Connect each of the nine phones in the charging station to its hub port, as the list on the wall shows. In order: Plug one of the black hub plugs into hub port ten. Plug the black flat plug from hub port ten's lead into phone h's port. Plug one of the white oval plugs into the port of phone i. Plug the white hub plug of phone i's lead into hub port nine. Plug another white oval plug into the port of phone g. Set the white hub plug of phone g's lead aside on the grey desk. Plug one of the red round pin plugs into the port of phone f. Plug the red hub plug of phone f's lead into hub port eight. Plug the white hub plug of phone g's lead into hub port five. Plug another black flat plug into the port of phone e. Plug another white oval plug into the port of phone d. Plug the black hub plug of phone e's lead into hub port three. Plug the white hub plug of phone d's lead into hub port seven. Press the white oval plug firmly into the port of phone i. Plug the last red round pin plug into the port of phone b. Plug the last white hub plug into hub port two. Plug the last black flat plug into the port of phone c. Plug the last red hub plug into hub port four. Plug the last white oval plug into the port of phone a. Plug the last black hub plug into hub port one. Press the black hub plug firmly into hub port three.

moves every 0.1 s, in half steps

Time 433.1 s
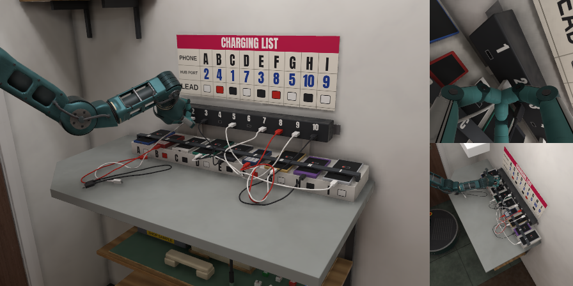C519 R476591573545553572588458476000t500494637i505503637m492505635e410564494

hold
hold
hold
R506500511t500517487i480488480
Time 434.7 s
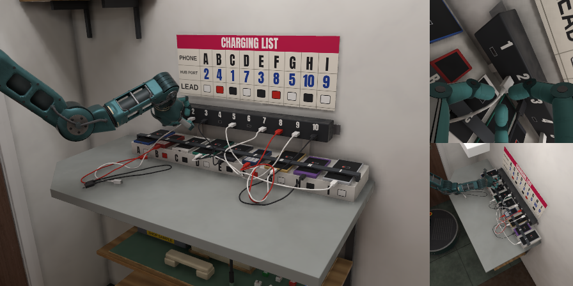C519 R474591570546553572587458476022t500481636i517510636m482510636e408567491

hold
R500496500
R500484500e500484500
R500468500e500466500
R500454500e500456500
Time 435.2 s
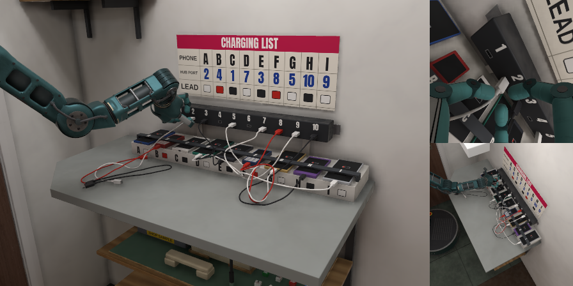C519 R474587570546553572587458476022t500481636i517510636m482510636e408564491

R500446500e501456503
R500448500e501458503
R500460500e500460500
R500462500e498460499
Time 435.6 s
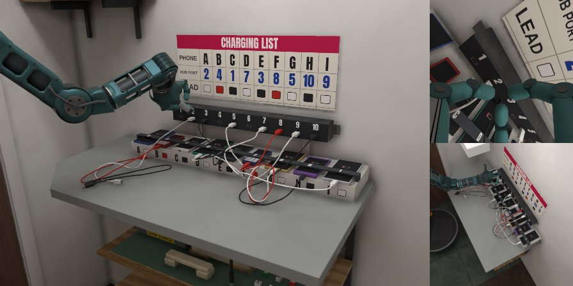C519 R474577570546553572587458476022t500481636i517510636m482510636e408554492

R500460500e498460499
R500462500e498460499
R500472500e498462499
R500486500e498476499
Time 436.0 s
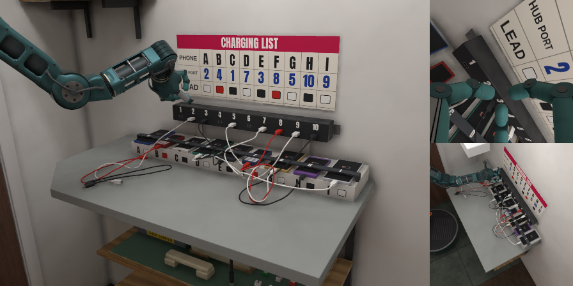C519 R474569570546553572587458476022t500481636i517510636m482510636e408546491

hold
hold
hold
hold
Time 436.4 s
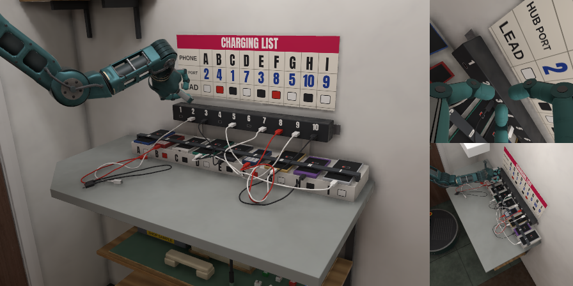C519 R474569570546553572587458476022t500481636i517510636m482510636e408545491

R492506492497492492500t500497500i502501500m499501500
R482514481492480483500t500492500i507504500m494504500
R472522470484468476500t500487501i512507501m489506501
R465526461481458470500t500486506i515509509m485508509
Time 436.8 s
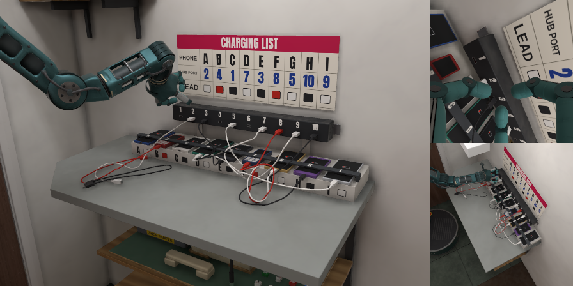C519 R471572567541553574584447491035t500474637i522513636m478513637e406547490

R463530455478452466500t500484514i516509516m484509516
R461532455477450464500t500487513m489507513
R459534458478448464500t500492509i507504508m493504508
R459536458478446464500m498501502
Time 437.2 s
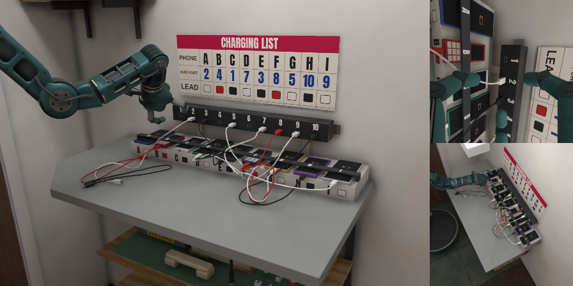C519 R463578558529555578567430524070t500457650i538522651m462522651e402551486

R459538458478446464500
R459540460478446466500
R458542462475446467500t500498500
R459540464472448468500
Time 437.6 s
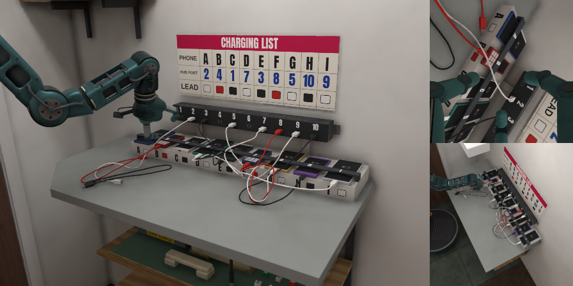C519 R452588548510564576525424560073t500456652i540523653m461523652e396555483

R459538464469448471500t500499500
R456538465466446474500
R455534467462446477500
R456532465461448480500
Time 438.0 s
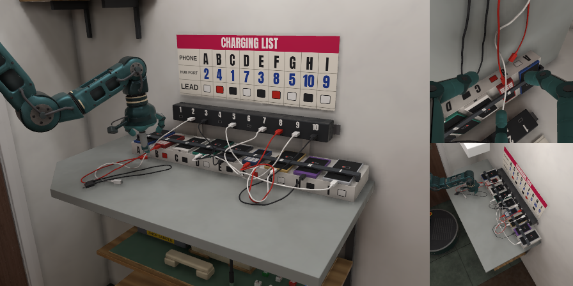C519 R443596540497581559483442579074t500455652i540523653m461523652e390558483

R456530465461450485500
R454530465457450488500
R451526463456448490500
R447526461456450490500
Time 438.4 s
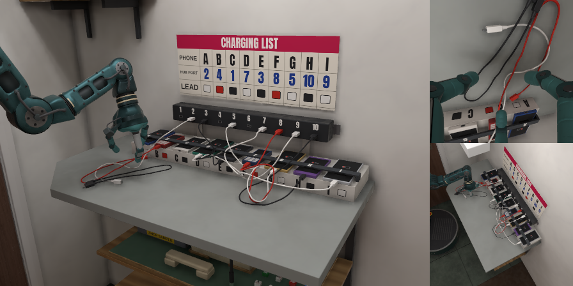C519 R432603531489595528447470579074t500455652i540523653m461523652e383560485

R446530459455452489500
R445530456455452489500
R450530459460456491500
R458528466468462493500
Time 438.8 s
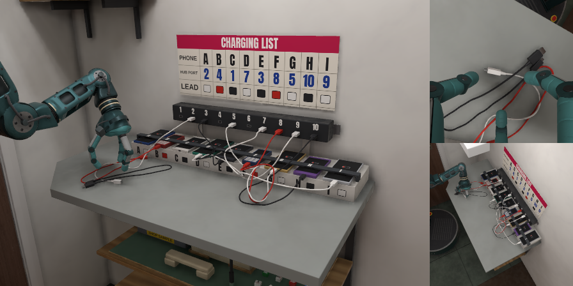C519 R421609521493599492420499560074t500455652i540523653m461523652e374563483

R467524475476472496500
R478518481483480499500
R489510491491490500500
hold
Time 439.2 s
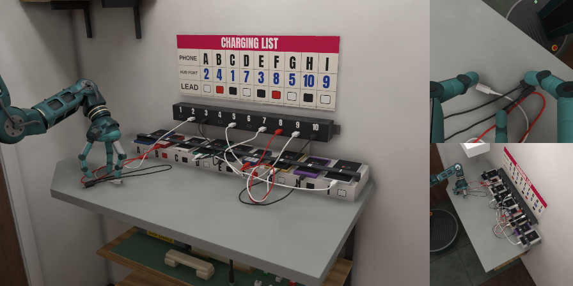C519 R416613516497598478412508546074t500455652i540523653m461523652e369564480

hold
hold
R505508498
R509518495
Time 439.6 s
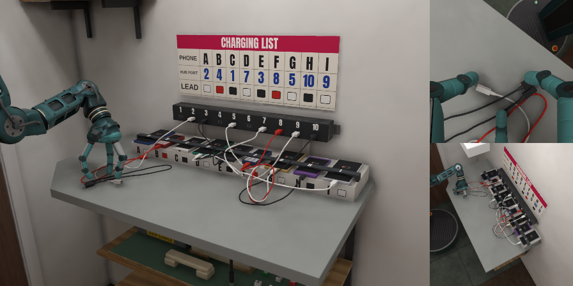C519 R417614516497598478412508546074t500455652i540523653m461523652e369564480

R507522494
R503518497
R500512500
R501508498
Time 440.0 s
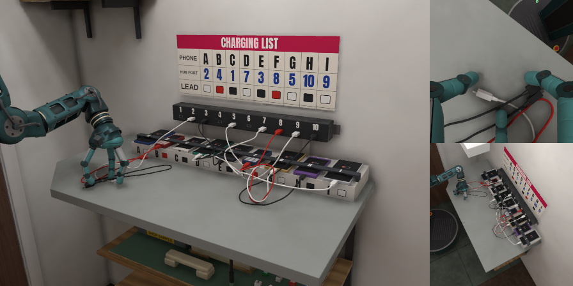C519 R417618515497598478412508546074t500455652i540523653m461522652e369564480

R511504490
R520504478
R525504474m499501501
R527502473498500499500
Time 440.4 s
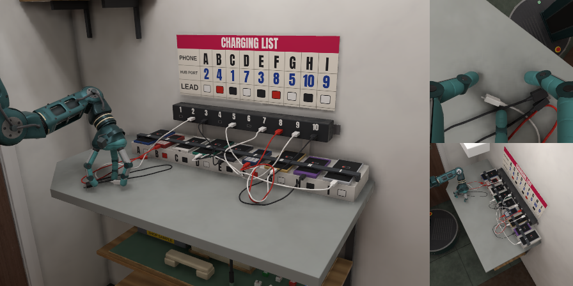C519 R421618512497598479412507546074t500455652i540523653m461522652e370565478

R526502474
R526504476
R526504474
R526504474
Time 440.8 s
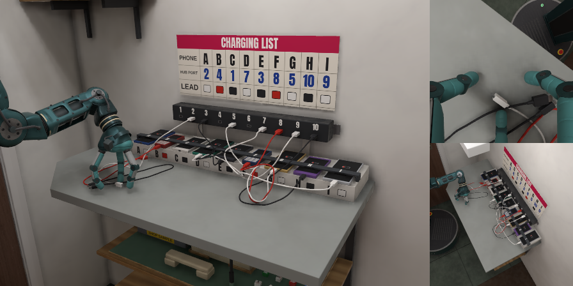C519 R427618507497598479412507546074t500455652i540523653m461523652e371565477

R526504474
R524504476
R516504483
R506502492
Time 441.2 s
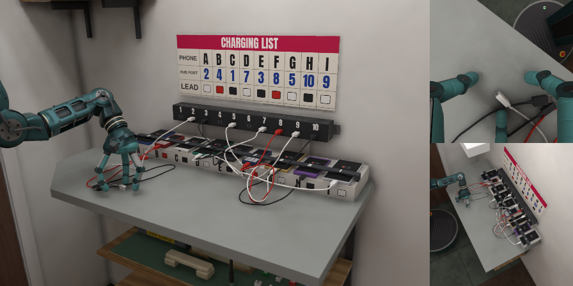C519 R431618503497598479412507546074t500455652i540523653m461523652e372565476

R498494499
R494488504
R496490505
hold
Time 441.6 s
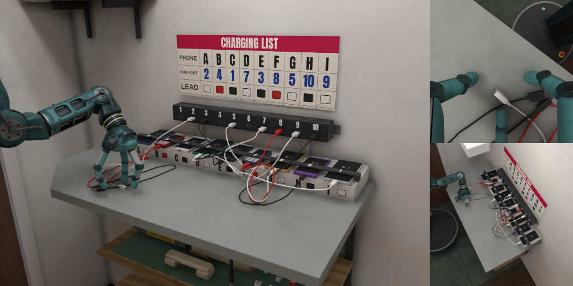C519 R430616504497598478412508546075t500455652i540523653m460523653e372565476

hold
hold
R498498499
R493490501
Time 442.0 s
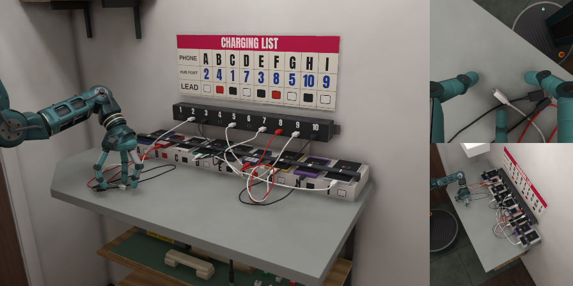C519 R430616504497598478412508546075t500455652i540523653m460523653e372565476

R484482502500498500500
R469480502500496500500
R455482504500494500500
R445488506500492500500
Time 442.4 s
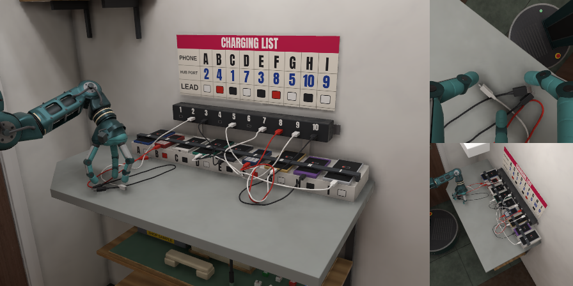C519 R424612504498598478410508544075t500455652i540523653m460523653e368566474

R440494507500492500500
R443500506499492502500
R447506505499492502500
R461518505
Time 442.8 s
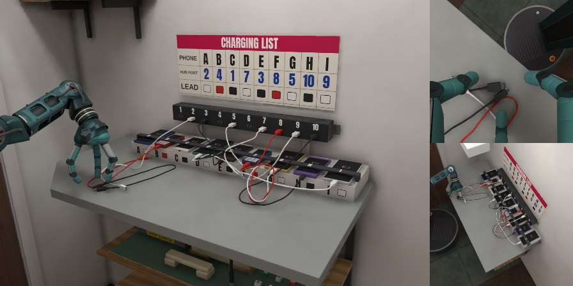C519 R411612506500597478408509538075t500455652i540523653m460523653e363567469

R475526502502496501500
R490526502
R497522501
R500514500
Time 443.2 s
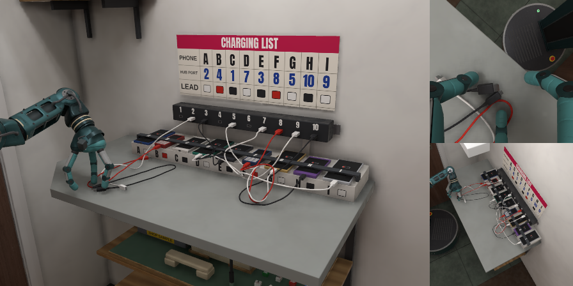C519 R408617506500598478407508536075t500455652i540523653m460523653e361567467

R497508501
R490504509500498500500
R482504516497494501500
R478502521497494501500m499501500
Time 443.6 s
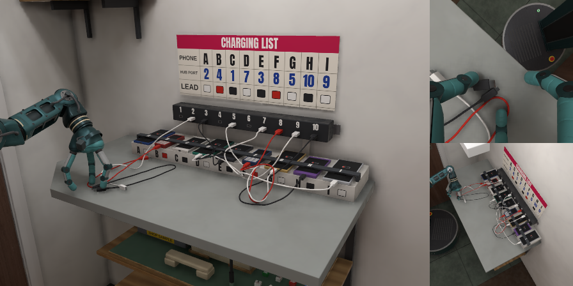C519 R406618508501598478406508534073t500455652i540523653m463521652e361567467

R477502523500494500500
R477502523500494500500m497502500
R478502521499494502500
R477500523499492502500m495503501
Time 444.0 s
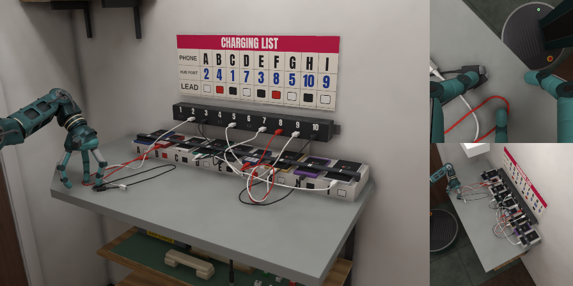C519 R402618512501598478405508531072t500455652i540523653m463521652e361567469

R476500524500492500500
R477502527500494500500m495503501
R477502527500494500500
R477502527499494502500m495503501
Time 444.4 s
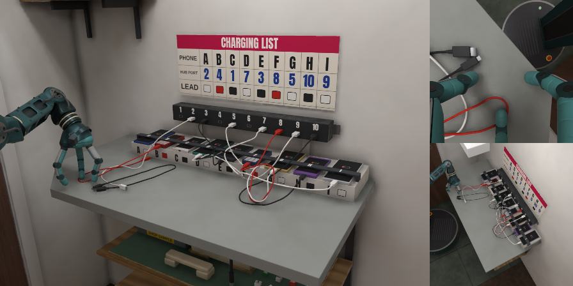C519 R396618519503598478404509525073t500455652i540523653m462522652e361566471

R479502523499494502500
R486502516
R495500507500498500500m495503501
R501494498m494503501
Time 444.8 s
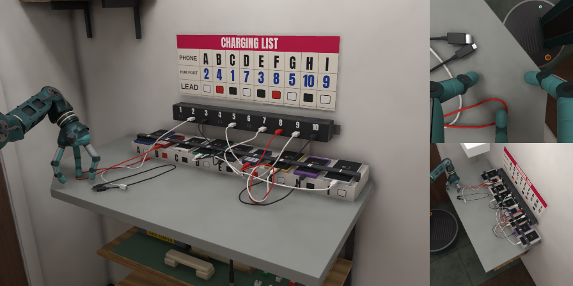C519 R394618521503598478403508523075t500455652i540523653m460523653e361566474

R505488493
R504488495500502500500m499500500
Rm503498500
Rm504498499
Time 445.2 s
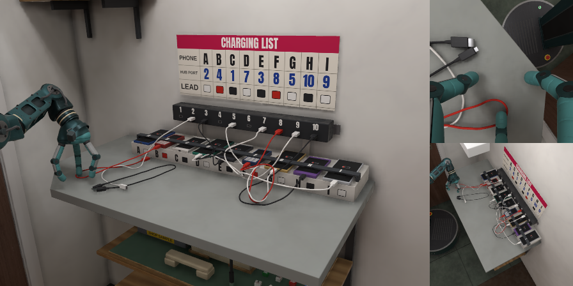C519 R394616521503598478403508523076t500455652i540523653m458524653e361566473

hold
hold
hold
hold
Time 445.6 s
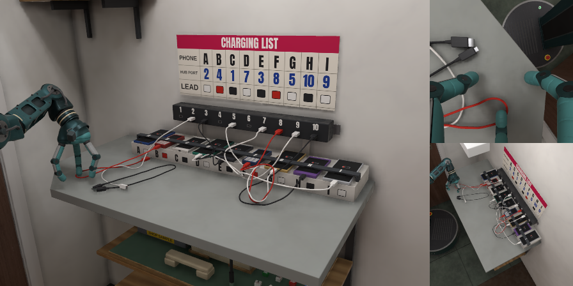C519 R394616521503598478403508523074t500455652i540523653m461523652e361566473

hold
hold
hold
hold
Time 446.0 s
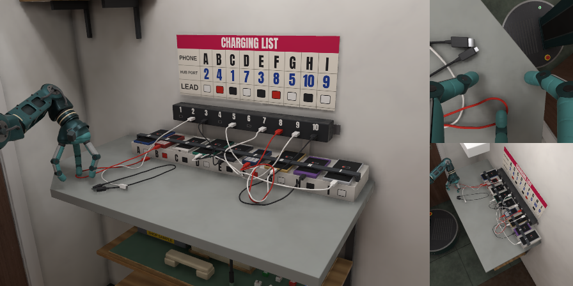C519 R394616521503598478403508523074t500455652i540523653m461523652e361566473

hold
hold
hold
hold
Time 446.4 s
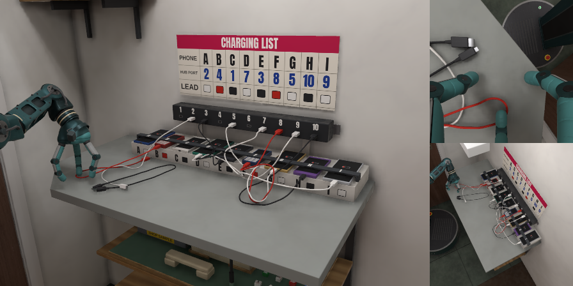C519 R394616521503598478403508523074t500455652i540523653m461523652e361566473

R507492494
R516484488
R532482477
R544484469
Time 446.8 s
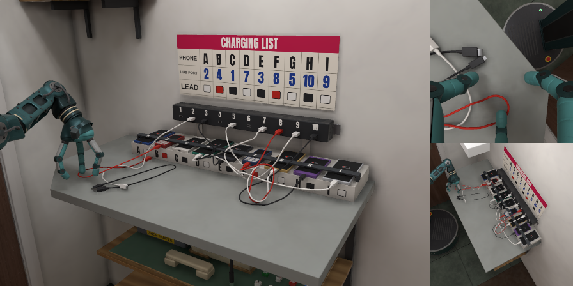C519 R398613518503598478403508523074t500455652i540523653m461523652e361566471

R551488463
R554490462
R554494461
R554498462
